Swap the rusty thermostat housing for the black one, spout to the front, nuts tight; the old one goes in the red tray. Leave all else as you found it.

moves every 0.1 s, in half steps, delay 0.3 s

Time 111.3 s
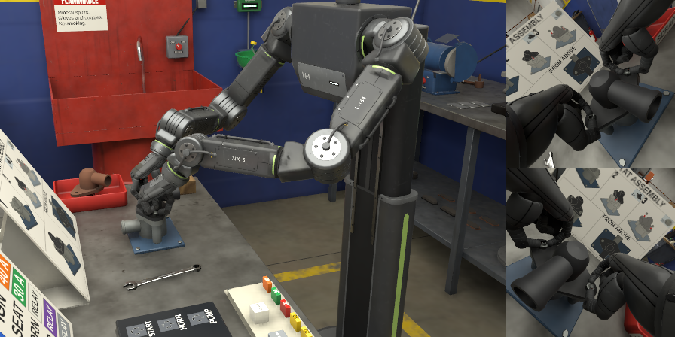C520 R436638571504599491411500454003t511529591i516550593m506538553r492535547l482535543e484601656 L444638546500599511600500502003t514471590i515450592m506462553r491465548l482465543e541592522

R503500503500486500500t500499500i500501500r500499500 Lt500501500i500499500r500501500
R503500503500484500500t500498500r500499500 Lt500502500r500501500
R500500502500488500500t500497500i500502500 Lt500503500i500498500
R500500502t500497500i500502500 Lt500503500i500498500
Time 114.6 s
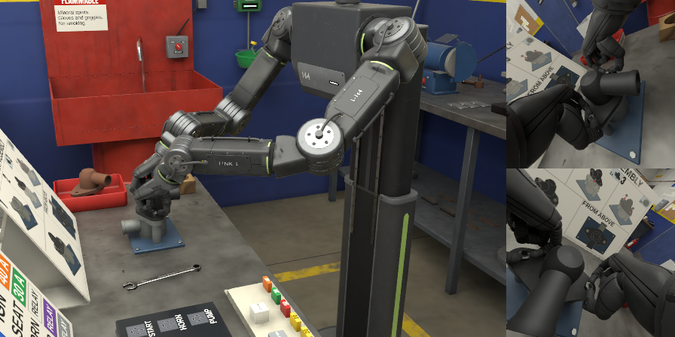C520 R436638572501599490401500485003t512528590i515550593m506538553r491534548l482534543e487604650 L444638547503599510592501461003t518471590i515450592m505463553r492465548l482466543e537587520

R504500499t500499500i500501500r500499500l500499500 L504498499t500501500i500499500
Rt500499500r500499500l500499500 Lt500502500
R504500499t500498500i500503500 Lt500503500i500498500
Rt500497500i500502500 Lt500503500i500498500
Rt500494500i499506500m500500502r500500501l501500501 Lt499506500i499494499m500501502r500500501l500500501
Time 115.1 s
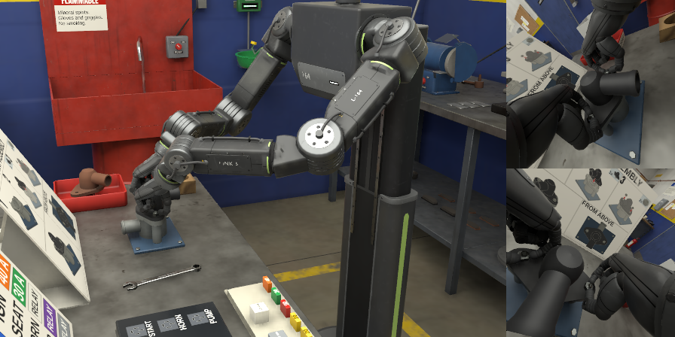C520 R436638572501599490401500485004t512528590i515551593m506538552r491534548l482534543e487604650 L444638547504599510592501461003t518472590i515449592m505462553r492465548l482466543e537587520

Rt500489501i498512499m500499505l500500501 Lt498510501i499488499m500501505r500502503
Rt501489501i498517498r500500504l501499504 Lt497511501i498487499m500501506r500501505l500501504
Rt501491501m500500505l500499503 Lt497509501i499491500m500500505r500501503
Rt501496500i499504500m499500505 Lt497505499m500500504r500500502
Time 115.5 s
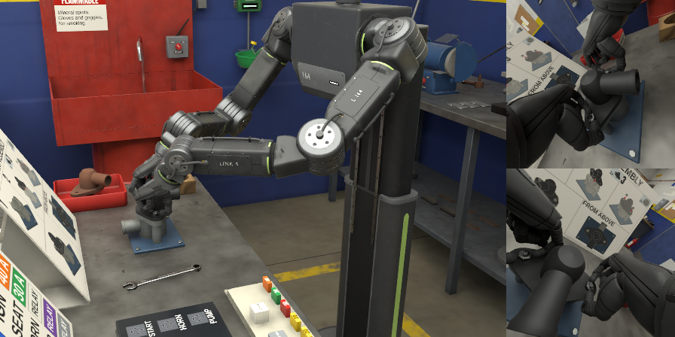C520 R436638571501599490401500485011t512523590i515555592m506538553r492534548l482534544e487604650 L445638547504599510592501461010t517477590i514445592m505463554r492465548l482466543e537587520

Ri500498500r500500502l500500501 Lm500500503r500500502
Rm500500503l500500501 Ll500500501
R502496501i500498500r500500502l501500501 L502496501r500500503l501500503
R502490500m500500501r500500502l501500501e488492501 L502492501i500501500
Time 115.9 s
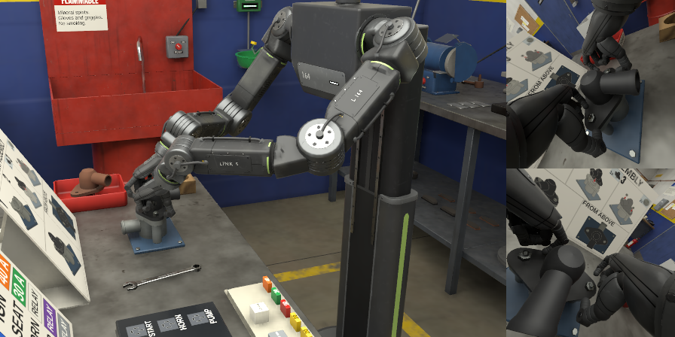C520 R436639571501599490401500485027t512513591i513569591m505537560r492534552l482533547e487604650 L444638547504599510592501461026t514487591i513434592m505464561r492466552l482467547e537587520

R502476493498498500500i500499500l500500501e455466511 L502482501
R502468500r500500502l500500502e426440527 L504470499
R500460510499494504500e429438538 L507456494499494504500
R500452523498490509500e452454545 L511444487500488510500
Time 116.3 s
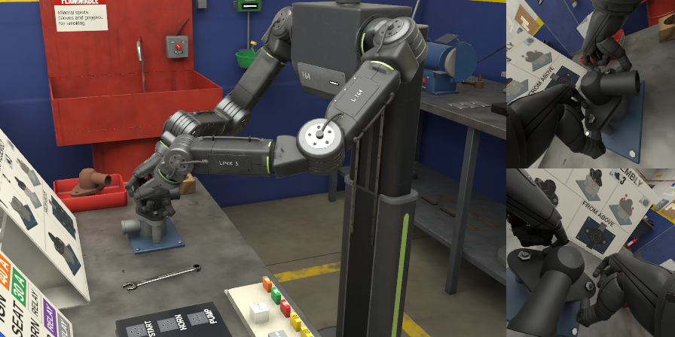C520 R436638571501599490401500485026t513513591i513566591m505537562r492534554l482533548e487604650 L444638547503599510592501461026t513487590i513434592m505464562r492466555l482467550e537587519

R504440534494482516500 L528436479502480518500
R512434547491476523500 L548434471504474524500
R522440564490472527500 L572440467503470528500
R532450579490470527500 L591450467503468530500
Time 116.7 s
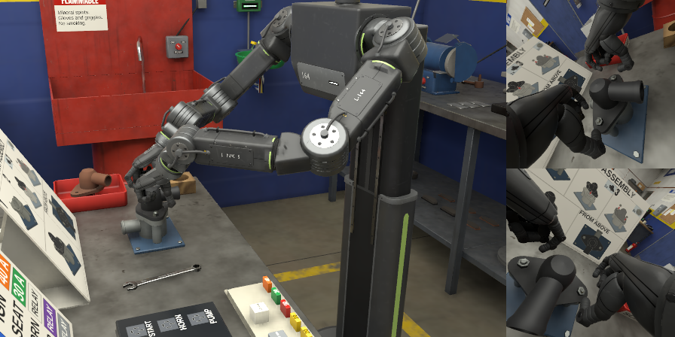C520 R435631573498599489402496481026t513513591i513566591m505537562r492534556l482533550e477595656 L445630545500600510594504465026t513487590i513435592m505464562r492466555l482467550e539586516

R538456587490470527500 L603458466505468530500
R541460591490470527500 L607462465505468530500
R544462592492470527500 L606464463505470528500
R543464590492472525500e529414625 L602466464503470528500
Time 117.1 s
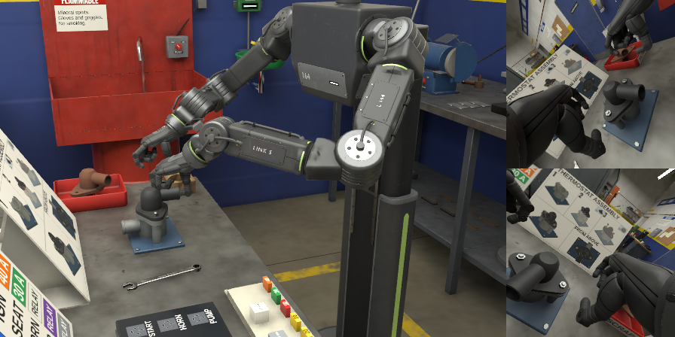C520 R438621583485597482408480466026t513513591i513566591m505537562r492534556l482533550e476591672 L456621540482598510596520482026t513487590i513435592m505464562r492466555l482467550e554589508

R538468579491474523500 L591470469502474524500
R531474564492478518500 L576476475503478520500
R520482540 L549486483501486512500
R511492520500492506500 L525494492501492506500
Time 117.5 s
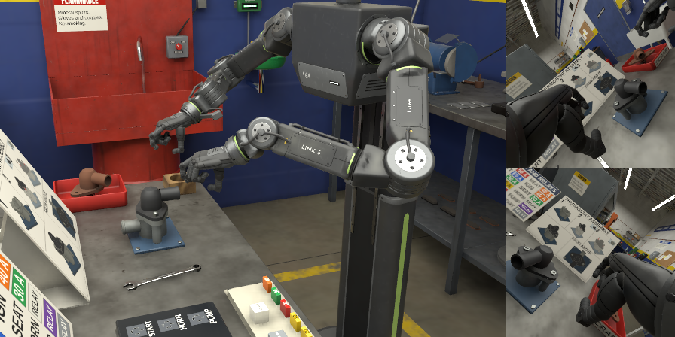C520 R445615598474593474419464454026t513513591i513566591m505537562r492534556l482533550e481581694 L473614534464593507593536500026t513487590i513435592m505464562r492466555l482467550e577593504

hold
hold
R502498501500500500500
R502498501
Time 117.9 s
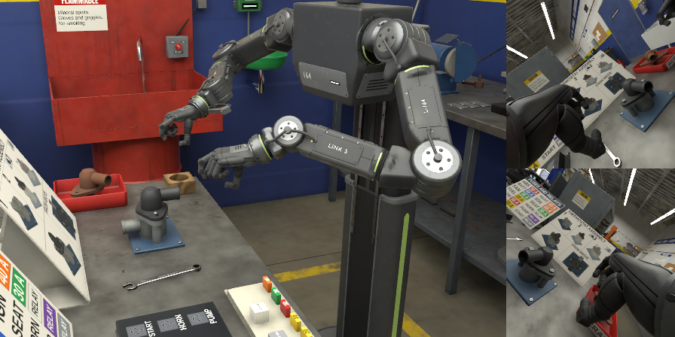C520 R448612604470590469426458448026t513513591i513566591m505537562r492534556l482533550e484570705 L480612531457590505590542507026t513487590i513435592m505464562r492466555l482467550e590593504

hold
hold
L502502500
hold
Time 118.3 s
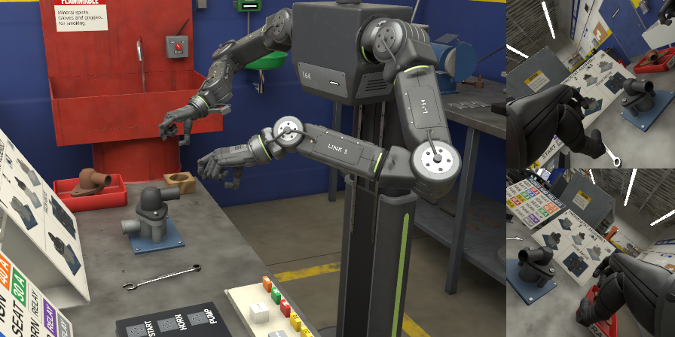C520 R448612604470590469426458448026t513513591i513566591m505537562r492534556l482533550e485570705 L480612531457590505590542508026t513487590i513435592m505464562r492466555l482467550e590593504

hold
hold
L504498501
hold
